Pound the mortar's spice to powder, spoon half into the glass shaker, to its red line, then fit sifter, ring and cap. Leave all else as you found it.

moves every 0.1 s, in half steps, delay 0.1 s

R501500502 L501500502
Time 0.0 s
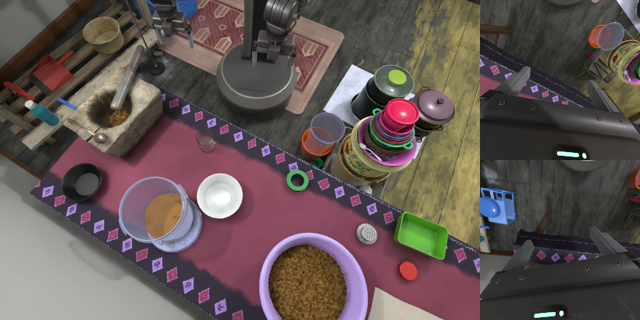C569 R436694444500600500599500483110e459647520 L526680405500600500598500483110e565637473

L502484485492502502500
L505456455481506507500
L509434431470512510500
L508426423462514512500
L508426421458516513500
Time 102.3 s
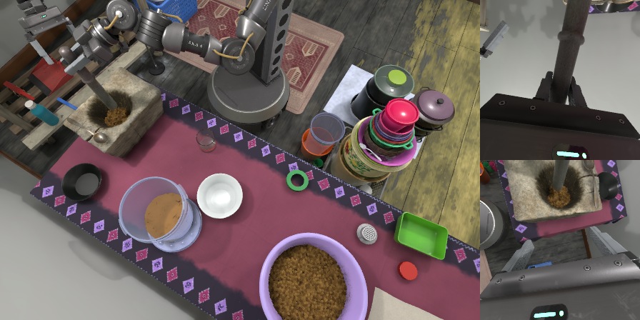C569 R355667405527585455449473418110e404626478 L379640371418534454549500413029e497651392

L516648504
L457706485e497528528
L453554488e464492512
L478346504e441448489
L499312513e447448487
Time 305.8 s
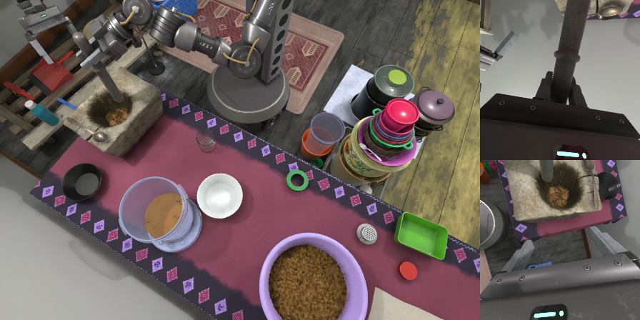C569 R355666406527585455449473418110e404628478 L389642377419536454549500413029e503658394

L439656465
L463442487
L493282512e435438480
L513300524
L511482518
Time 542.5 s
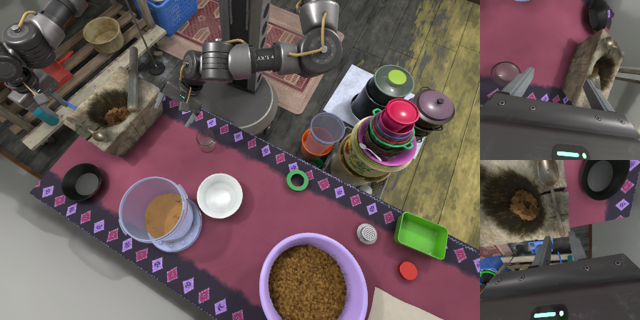C569 R356674357500600500452500412033e392617424 L446679353446583485421457544097e546620362

L578558483477558514500
L572556491470554518500
L565556497464546522500
L559556503459538523500
L553552504457532524500
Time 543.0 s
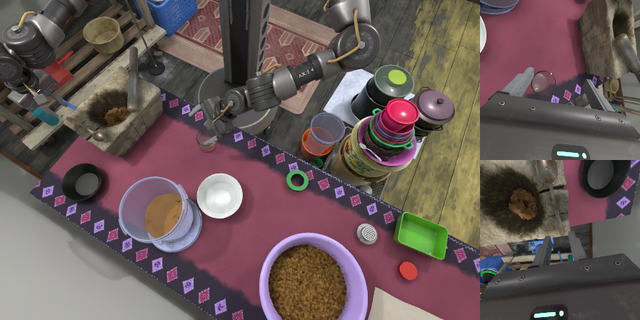C569 R355674357500600500452500412033e392617424 L465693349433574498458464583097e568621368

L546548508456526522500
L538542509456518522500
L532538510460512519500
L525532510465508516500
L514518507478504510500
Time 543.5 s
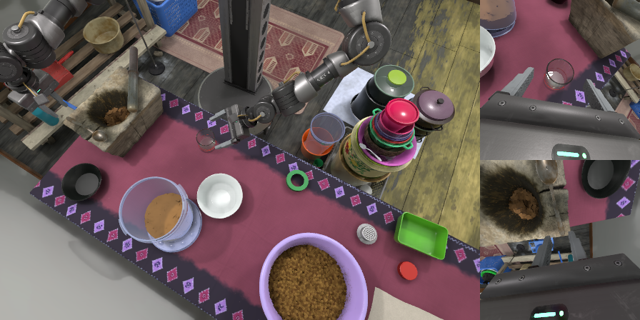C569 R355674357500600500452500412033e392617424 L476704351419558489481491598097e580628378

hold
hold
hold
hold
hold
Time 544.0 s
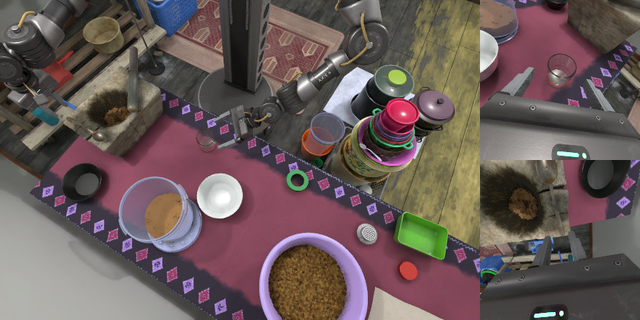C569 R355674357500600500452500412033e392617424 L477707352416553485483500599097e581630381

R502500499
R501502496 L499500498
R500502494
R498500494
hold
hold
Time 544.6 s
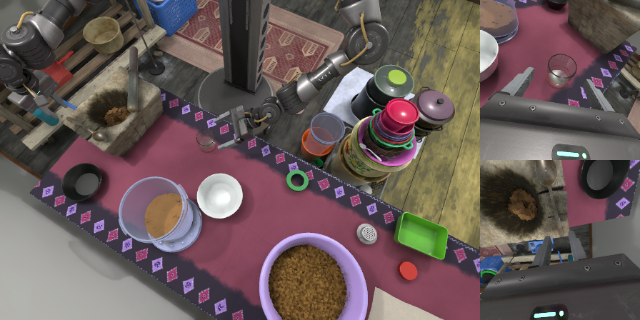C569 R355675356500600500452500412033e392616423 L477707351416553486483500599097e581630381

hold
L481522499500502500500
L464542495
L451552495
L457546493
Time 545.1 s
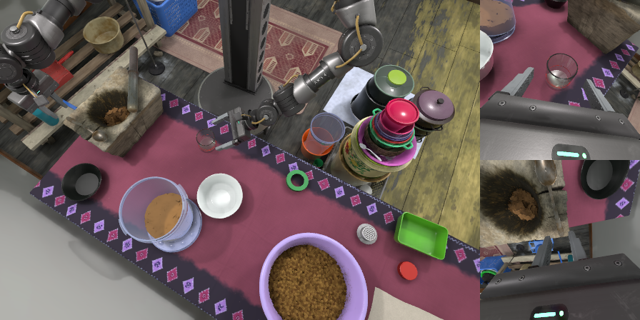C569 R355674356500600500452500412033e392616423 L474711351416553486484500599097e576633381

L464536495
L470528496
L474522495
L474518497
L482510496
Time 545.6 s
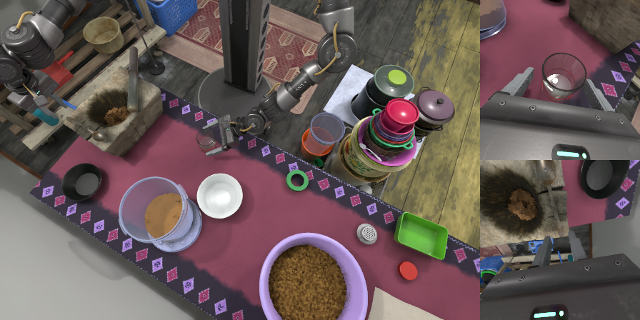C569 R355674356500600500452500412033e392616423 L465720350416553486484500599097e564639382

hold
L500500500
L502500501500500500460
L502500501500500500460
L500500500500500500460
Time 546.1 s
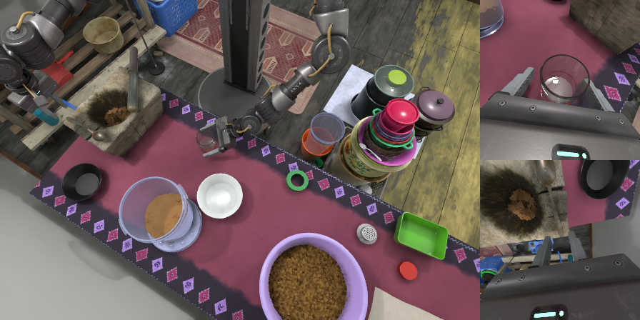C569 R355674356500600500452500412033e392616423 L463721350416553486484500599095e561640382

L498500501500500500460
L499500498500500500460
L500500500500500500490
L500500500500500500490
L500500500500500500490
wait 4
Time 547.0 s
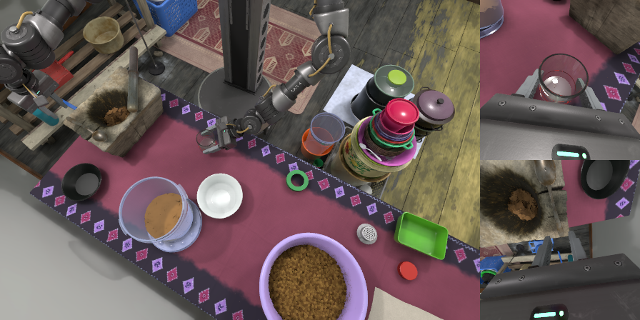C569 R355674356500600500452500412033e392616423 L463721350416553487484500599069e561640382

L500476500
L500452500
L499434498
L501438502
L501458502
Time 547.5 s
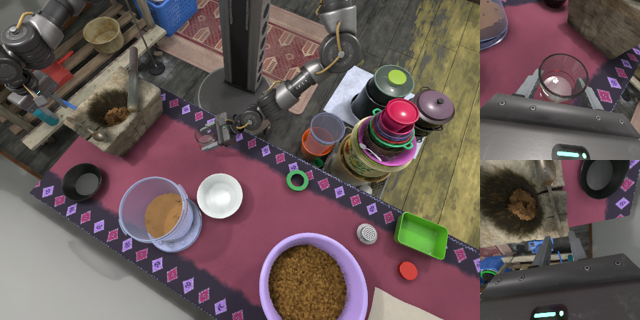C569 R355675356500600500452500412033e392616423 L463712349416553486484500599069e566637380

hold
hold
hold
hold
L468494498
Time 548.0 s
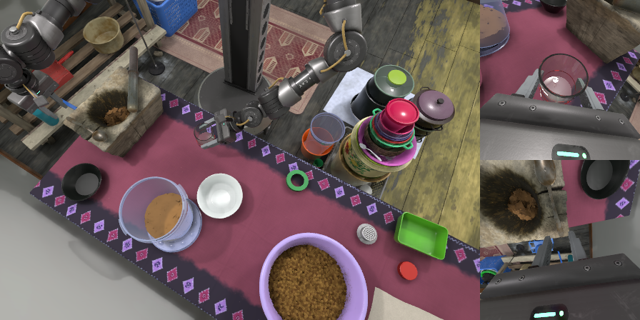C569 R355675356500600500452500412033e392616423 L463709350416553487484500599069e569634379

L436490492
L402484489
L391484488
L379480489
L378480487
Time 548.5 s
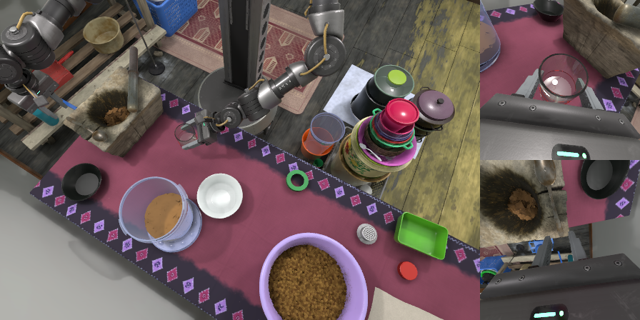C569 R355675356500600500452500412033e392616423 L444706348416553487484500599069e555636377

L381480488
L385480489
L400482490
L417486491
L453492496
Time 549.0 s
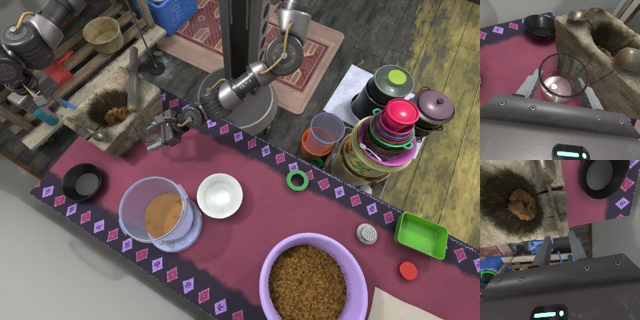C569 R355675356500600500452500412033e392616423 L416702345416553487484500599069e528635376

L481496499500498500500
L502498499
hold
hold
R499526502
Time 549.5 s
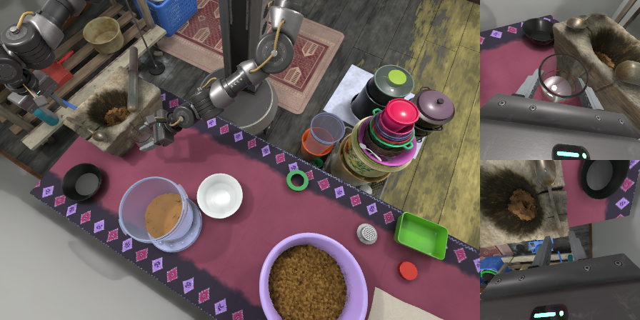C569 R355674356500600500452500412033e392616423 L412701344416553486483500599069e521634376

R500550506
R502566508
R502562506498502501500
R501550504
R499536502
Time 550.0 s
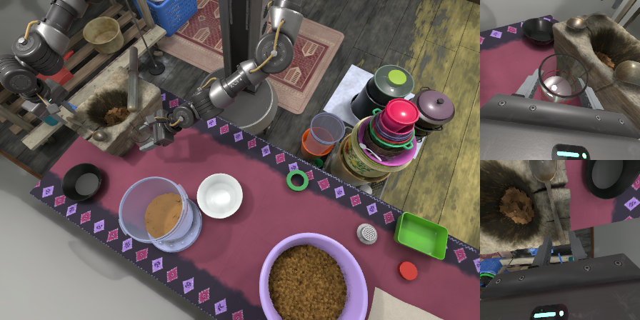C569 R355687357500600500451500413033e392615423 L412701344416553486483500599069e521634376

R498524501
R498518501
R500514500
R500510500
R502508499
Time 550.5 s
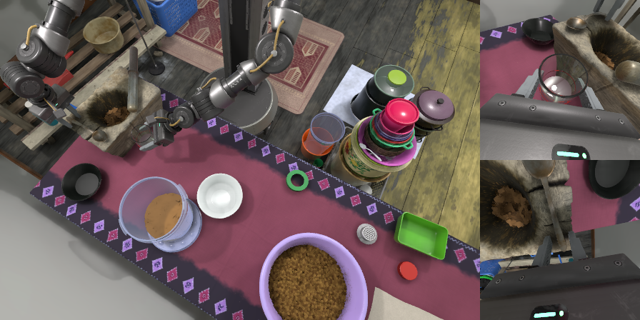C569 R355693357500600500451500413033e390612422 L412701344416553486483500599069e521634376

R500506500e494498502
hold
hold
R501506502
hold
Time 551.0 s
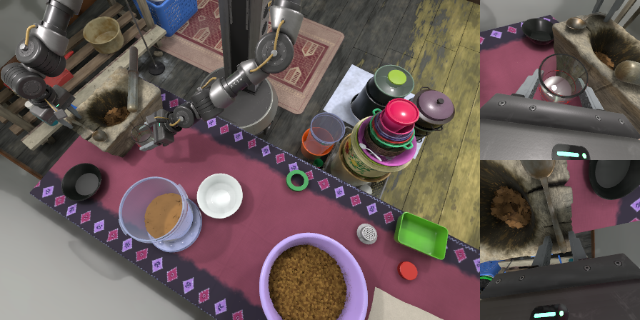C569 R355693357500600500451500413033e389611421 L412701344416553486483500599069e521634376

L500500500
hold
R501504502
R501500502
R501498502
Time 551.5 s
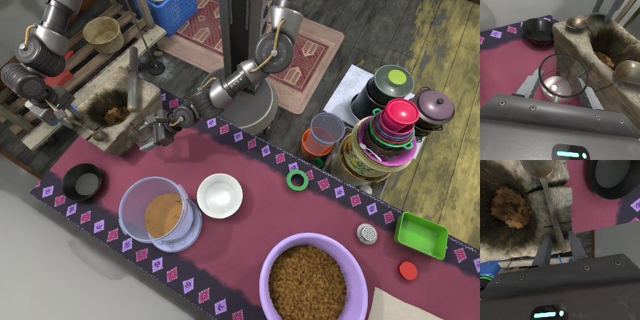C569 R355693357500600500451500413033e389611421 L412701344416553486483500599069e521634376

hold
hold
hold
R500498500500500500467
hold
hold
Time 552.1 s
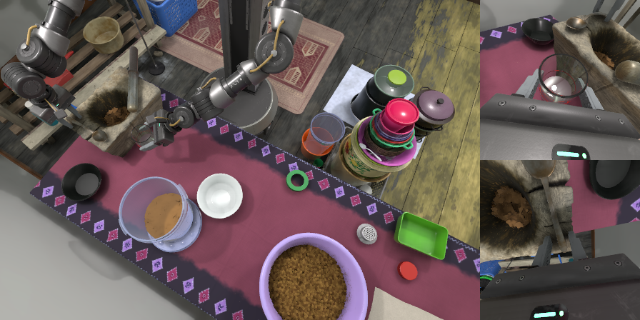C569 R355693357500600500451500413033e390613422 L412701344416553486483500599069e521634376

hold
hold
hold
hold
hold
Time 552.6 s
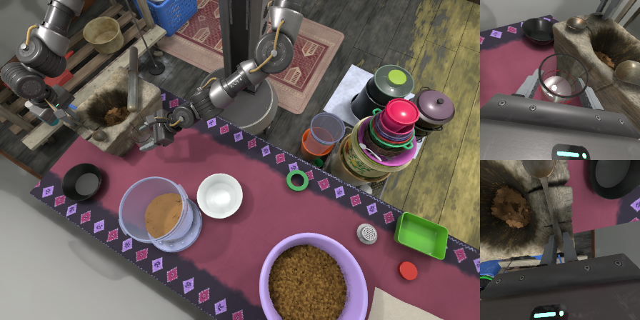C569 R355693357500600500451500413013e390612422 L412701344416553486483500599069e521634376

R500484500
R500466500
R502456501
R502456501
R502472501
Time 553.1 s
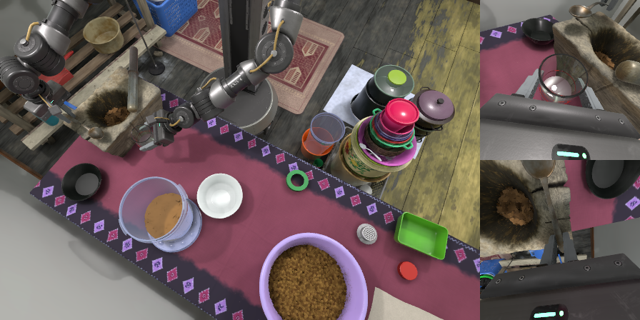C569 R355687357500600499451499413013e392616423 L412701344416553486483500599069e521634376

hold
hold
hold
hold
R500478500
R500462500498498501500
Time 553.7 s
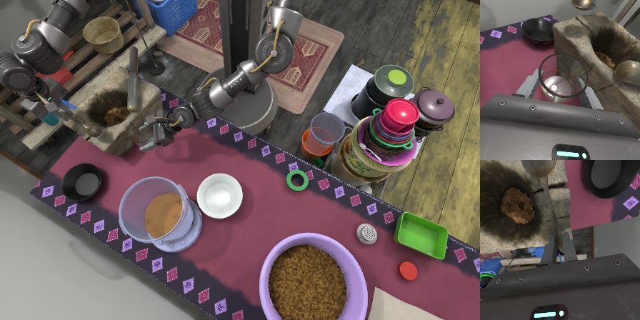C569 R355684357500600500451500413013e392617424 L412701344416553486483500599069e521634376

R502464493490496501500
R507480488480490503500
R510486483471486508500
R511486478464482512500
R512482476461478517500
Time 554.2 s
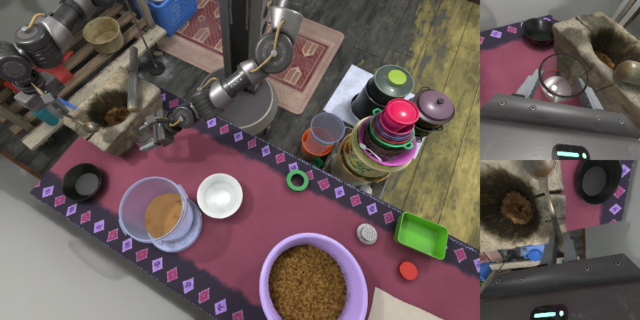C569 R356678355498599488456488411013e395625428 L412701344416553486483500599069e521634376

R512480476460476521500
R514476476461472525500
R514474476463470531500
R517472477464468537500
R517472479467466540500
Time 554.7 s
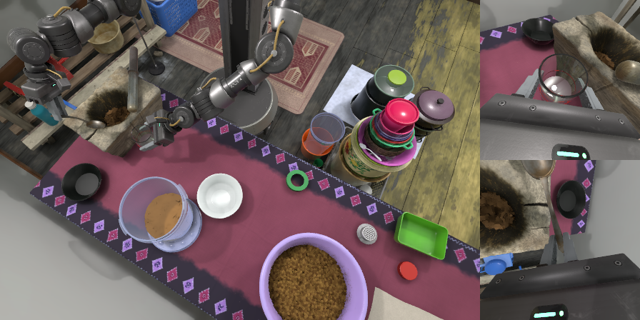C569 R359672349486588455482453414013e406640438 L412701344416553486483500599069e521634376

R520472480470464543500e531540546
R521470480476462548500e517536547
R523470484480462551500
R523468486484462550500
R526472489488460549500
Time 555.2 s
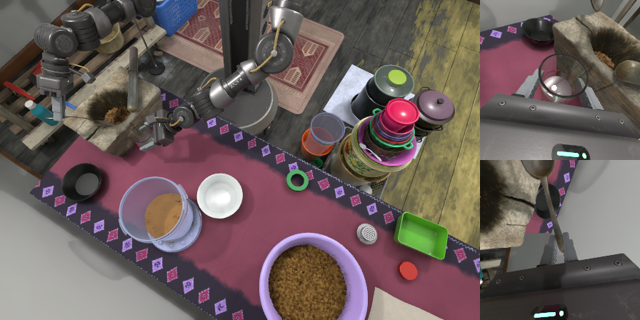C569 R364665344474567431529437428013e412649449 L412701344416553486483500599069e521634376

R527472493493458550500
R529474494496458549500
R528474495498458548500
R528476497502458545500
R527480499505460542500
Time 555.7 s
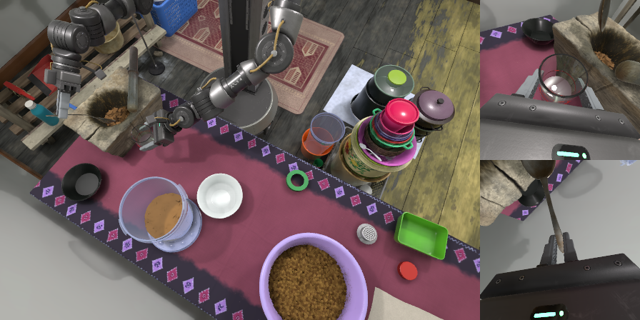C569 R371658342476552418574455450013e407653457 L412701344416553486483500599069e521634376

R527482501506460540500
R527482501505462536500
R526484503506464531500
R524484504507466527500
R518488504506468523500
